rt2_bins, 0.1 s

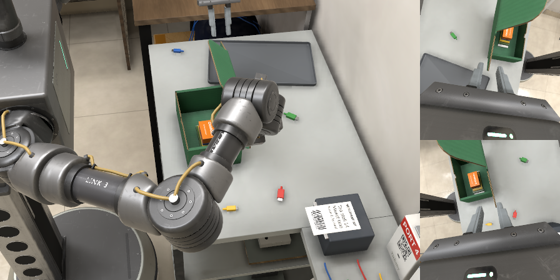R 541 -173 230, 1 51 -86, 100 0 1, 30. L 543 186 231, 2 -52 -86, -100 1 -2, 29. Base. Camera 326 -899 1120, 11 62 -78, 99 -16 1

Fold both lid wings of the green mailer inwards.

0 129 129 126 128 128 129 185 128 127 126 128 129 129 187 128 128 128
